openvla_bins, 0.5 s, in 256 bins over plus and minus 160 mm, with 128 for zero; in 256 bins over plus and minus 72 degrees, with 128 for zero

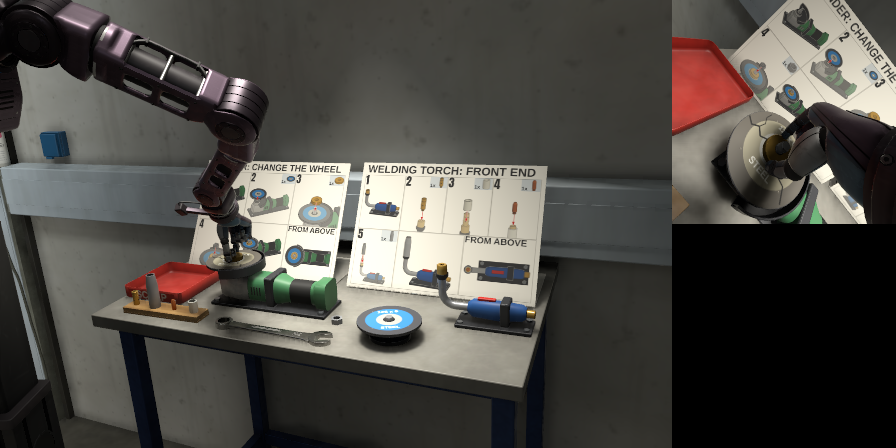R -232 66 1360, 7 96 29, 17 -29 94, 22, tips 13 15 104, 12 62 105, 6 37 56, -8 33 51, -18 34 46. Base. Camera 550, -7 -96 -29

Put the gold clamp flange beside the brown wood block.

124 99 115 128 128 128 22 128 128 128 128 128 128 128 129 126 128 129 126 128 129 126 128 128 128
